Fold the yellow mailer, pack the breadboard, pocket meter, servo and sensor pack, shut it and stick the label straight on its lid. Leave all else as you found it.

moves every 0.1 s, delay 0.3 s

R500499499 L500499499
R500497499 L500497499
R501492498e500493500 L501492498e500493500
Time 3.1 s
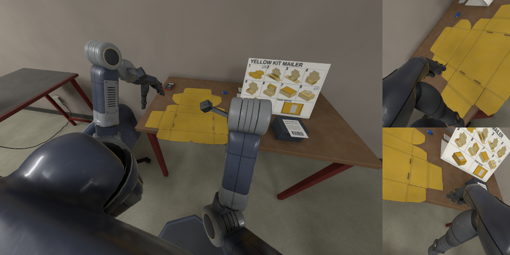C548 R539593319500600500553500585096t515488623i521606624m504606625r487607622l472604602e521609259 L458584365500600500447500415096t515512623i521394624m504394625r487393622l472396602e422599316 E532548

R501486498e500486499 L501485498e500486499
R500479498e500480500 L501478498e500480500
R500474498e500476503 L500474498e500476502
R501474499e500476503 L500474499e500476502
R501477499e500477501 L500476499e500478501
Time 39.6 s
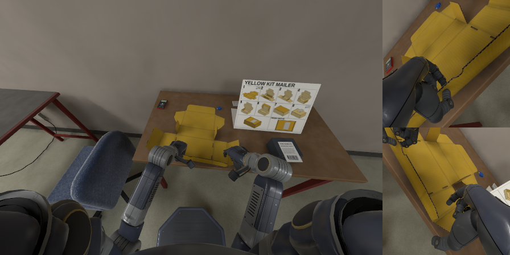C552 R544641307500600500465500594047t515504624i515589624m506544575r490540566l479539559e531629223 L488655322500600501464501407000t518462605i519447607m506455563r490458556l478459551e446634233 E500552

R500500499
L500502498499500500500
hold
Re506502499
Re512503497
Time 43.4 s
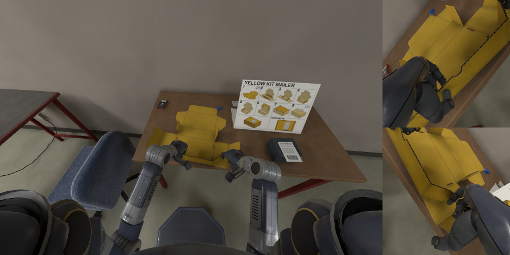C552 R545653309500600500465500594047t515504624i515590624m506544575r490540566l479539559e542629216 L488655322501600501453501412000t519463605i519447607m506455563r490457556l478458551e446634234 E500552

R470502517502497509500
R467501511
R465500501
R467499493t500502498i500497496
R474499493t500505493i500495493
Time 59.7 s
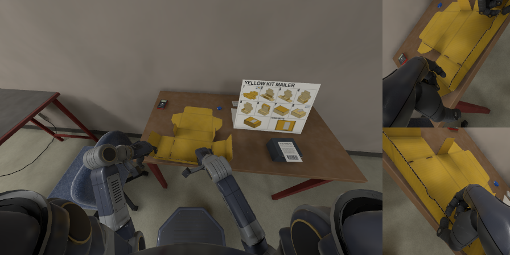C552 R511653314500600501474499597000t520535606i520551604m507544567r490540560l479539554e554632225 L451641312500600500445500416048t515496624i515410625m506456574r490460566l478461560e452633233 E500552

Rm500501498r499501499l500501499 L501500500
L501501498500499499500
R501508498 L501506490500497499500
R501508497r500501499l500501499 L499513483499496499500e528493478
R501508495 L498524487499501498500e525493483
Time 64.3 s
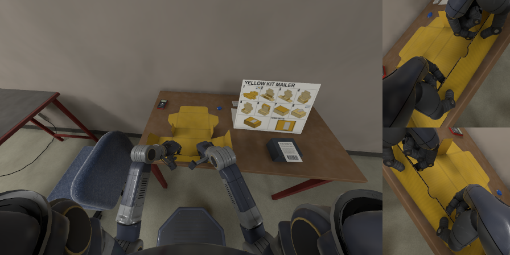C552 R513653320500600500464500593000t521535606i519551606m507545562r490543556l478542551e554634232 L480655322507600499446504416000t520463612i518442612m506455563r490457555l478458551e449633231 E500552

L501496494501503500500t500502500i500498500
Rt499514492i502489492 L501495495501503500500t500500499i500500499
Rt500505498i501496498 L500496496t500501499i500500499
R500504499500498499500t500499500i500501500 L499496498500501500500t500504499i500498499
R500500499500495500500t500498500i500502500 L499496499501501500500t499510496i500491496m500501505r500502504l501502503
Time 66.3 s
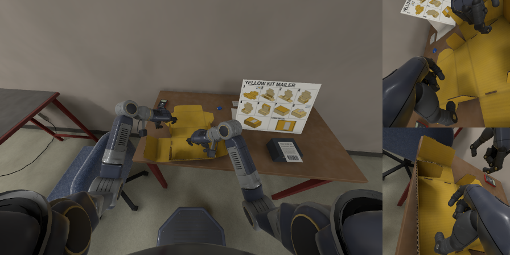C552 R508645329501600500410501543039t515509617i515584616m507543574r490541565l479539559e559632258 L467635360505597526405512471027t516482610i516424612m506456573r490460565l479461558e425623273 E500552

R493522508500489500500t500499503i500502503 L499505522505508501500t500495498i501507498m500500499r500500499l500500499
R493535507501495500500t500499501 L500501506t500498500i500503500m499500500r500501500l501500500
R496534503 Lt501496499i501505499m500500499r500500499l501500499
R499526500t500499500 Lt501489498i502510497m500500497r500500497l500500497
R501519499 Lt500501500i500498500m500500501r500500501l500500501
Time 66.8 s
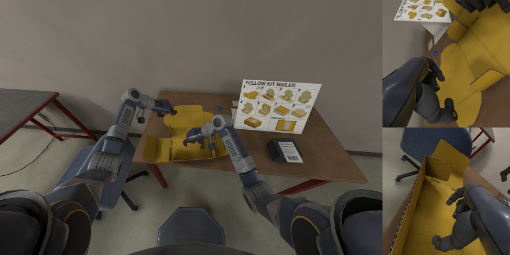C552 R503653335501600500402501518046t515505623i515589624m507543574r490540566l479539560e560628268 L466639379508594534401511493021t516479606i517429607m506456574r490460566l478461559e424610290 E500552

R501513499 Lt500504501i499494502m500500502r500500502l500500501
R501511499t499500500 L501501500r500500502
R501511499499500500500
Rt498500501
Ri500501501
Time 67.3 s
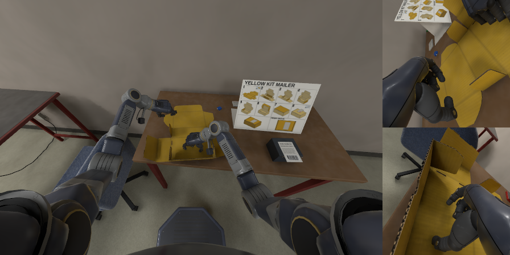C552 R502663336500600501402500518047t515504623i515589624m507543574r490540566l479539560e559629267 L466638379508594534401511492020t517477606i517428607m506456574r490460566l479461559e424611291 E500552

R502511499
Rt497501500i499502501
Lt500501501i500499502
Rt496501500 Lt500505509i498493510
Rt496501500 Lt501516516i498480516
Ri499503500 Lt501527515i499474513
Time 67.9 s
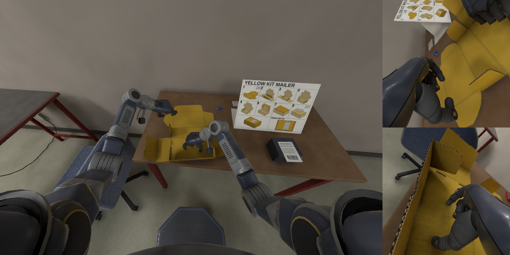C552 R502662337500600501402500517047t515504624i515588624m507543574r490540566l479539560e559629268 L466639380508594534401511492022t517478606i517427608m506456575r490460566l479461559e425611291 E500552

Lt499527507i501481505
Lt499516501i501489499
Rt496501499 Lt497507499
Ri500503499
Ri500504499
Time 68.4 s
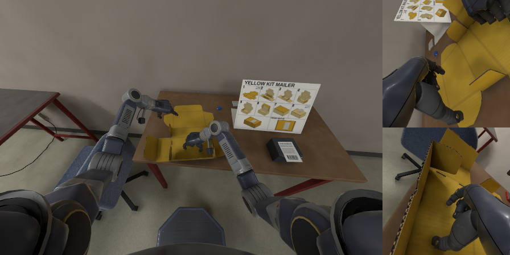C552 R502662337500600501402499517046t515504623i515588625m507543574r490540566l479539560e559629268 L466639380508594534401511492063t517505624i515399625m506456575r490460566l479461559e425611291 E500552

Rt496501500 L499503501t500492501i500505501
L498510501500499501500t500490501
L498515502500498501500t500484501i500511501
L498516502500497501500t500487500i500507499
L497516503500497500500t500487500i500506499
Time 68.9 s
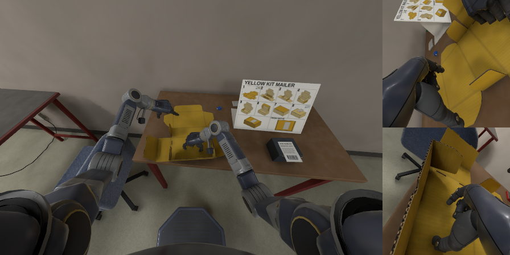C552 R502663337500600501402500518047t515504623i515590623m507543574r490540566l479539560e559629268 L466639380508594534401511492068t515510623i515397625m506456575r490460566l479461559e424611291 E500552

Rt497500501i499502501 L498516502499497500500t500486500i500508499
L498518501t500487500i500511500
L498523500500499501500i500511500
Rt498500500 L499526499t500499500i499511500
L501526496t500499500i500505500
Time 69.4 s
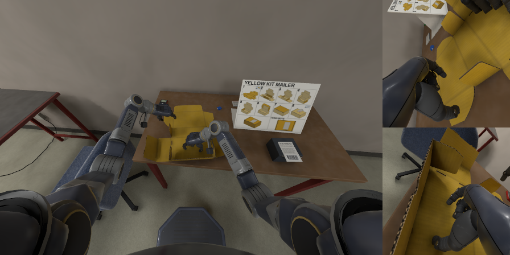C552 R502663337500600501402500518046t515504623i515589624m507543574r490540566l479539560e559629268 L464647381505594534401510487039t515488624i515412626m506456575r490460566l479461559e426612290 E500552

Ri499504500 L501520493t500502500i500501500
L502510489t501491498i501510498m500500499r500500499l500500499
L502499486t500498500i500503500m500500499r500499500l500500501
L501490483t501492499i501509499m500500499r500500499l500500499
Ri499504499 L501486480t499503501i499497501m500500501r500500501l500500501
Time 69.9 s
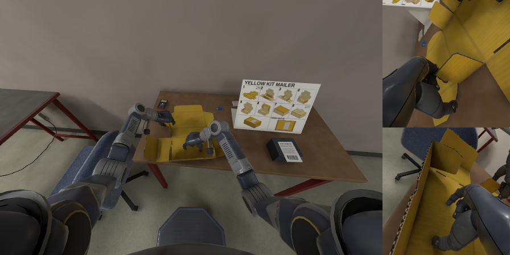C552 R502662337500600501402500517046t515504623i515589624m507543574r490540566l479539560e559629268 L464660379504594534401509486025t515481624i515425626m506456574r490460566l479461559e427616286 E500552

L502487477i499497500
Rt497499500 L503491475i499496500
L503494474499500500500i500499500e498510480
L503498472
L503502472
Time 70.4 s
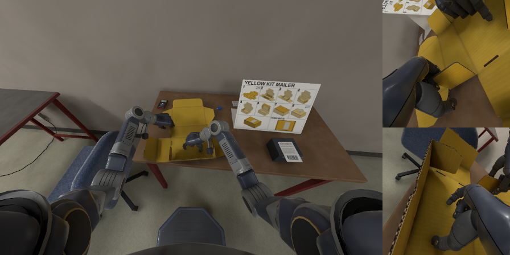C552 R502663336500600500402500517047t516504623i515591624m507543574r490540566l479539560e559629268 L465655370504594535401510486020t515477624i515429625m506456575r490460566l478461560e427621278 E500552

L503505475497501500500
Ri499501500 L503508479493502499500
L502510483490502498500
Ri500501501 L502510484489501498500
Ri500500501 L502511485488501499500
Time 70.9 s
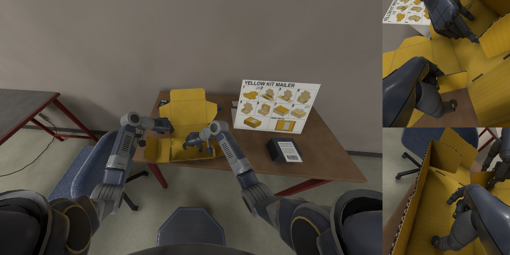C552 R502663337501600501402500517048t516504623i514591623m507543574r490540566l479539560e559629268 L466651358505594534402511485022t515479624i515428625m506456574r490460567l478461560e427626268 E500552

L502511485485501499500
L501512486483500499500m500501503
L501512486483500500500
Rt498499501i501500501 L502510486485500498500
L504506485490500493500m499500503
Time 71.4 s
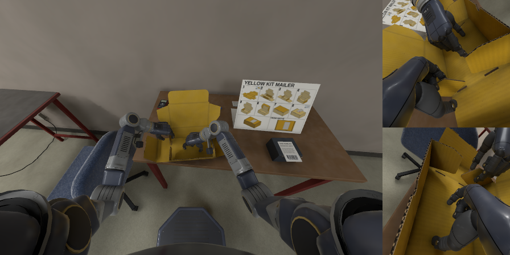C552 R502663337500600501402500517047t515504623i514590624m507543574r490540566l479539560e559629269 L467653349510598515402512485022t515479624i515428625m506456573r490460567l478461560e427626269 E500552

Ri501500500 L506503486493499491500
L505503488493499493500
L504505491494500496500m500499500
L502507495m501499499
L501507499498500500500r500500499
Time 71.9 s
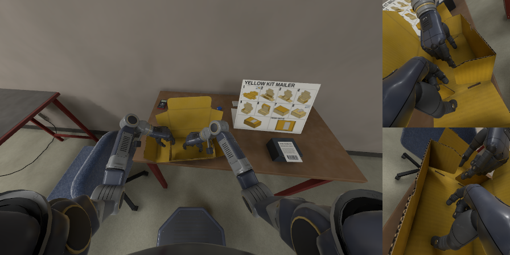C552 R502662337500600501402500518048t516503624i515589625m507543574r490540566l479539560e560629268 L469654339519598495403518482021t515479624i515428625m506457575r490460566l478461560e428627267 E500552

hold
Rt498500500
Ri500499500 L500505501
Lr500500501
hold
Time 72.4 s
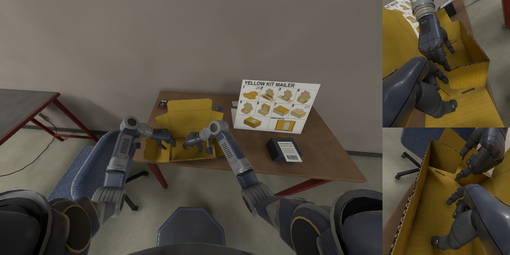C552 R502663337501600501402500518047t516504624i515590624m507543574r490540566l479539560e559629269 L470655337523597491404521481022t515479624i515428625m506457575r490460565l478461560e428627267 E500552

L500506501
R502504499499504501500t498500500
R502492499499511501500 L500507501r500500501
R502479500499517502500t500503496i500497497 L500507501
R501470500500519502500t502512500i501488500m500500499r500500499l500500499 Lr500500501
R500469498500519501500t502523499i502477498m500500497r500500497l500500497
R499470498500519501500t500498497i500502498m499500500r500500501l501500500
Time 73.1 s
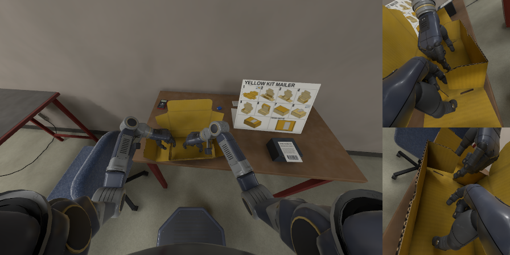C552 R502660336500600500404500528047t514504624i515589624m507543574r490540566l479539560e559629266 L470656337523597491404521481022t515479624i515428625m507456575r490460566l478461560e428627266 E500552

R498473496499519501500t500498500i500503499m499500500r500500501l501500500 Lr500500501
R497477493499518501500t500486500i499512496m500500502l500500502
R495482490499518501500t499496495i499504495
R493487487499518501500t500506497i500496500m500501500r500500499l500499500
R491491484499518501500t501518496i501485500m500500497r500500497l500500497
